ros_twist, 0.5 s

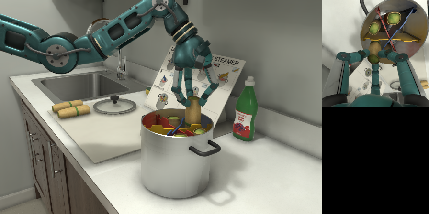R 91 -642 216, 4 -8 -100, 41 91 -6, 25, tips 0 -24 151, 14 8 151, -19 11 151. Camera -593 -561 449, 94 0 -35, 1 -100 2

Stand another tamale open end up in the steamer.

twist: {linear: {x: 0.000, y: -0.001, z: -0.095}, angular: {x: -0.01, y: 0.00, z: 0.00}}
gripper: {position: 0.010}
thumb: {thumb_x: 0.000, thumb_y: 0.000, thumb_z: 0.000}
index: {index_x: 0.000, index_y: 0.000, index_z: 0.000}
middle: {middle_x: 0.000, middle_y: 0.000, middle_z: 0.000}
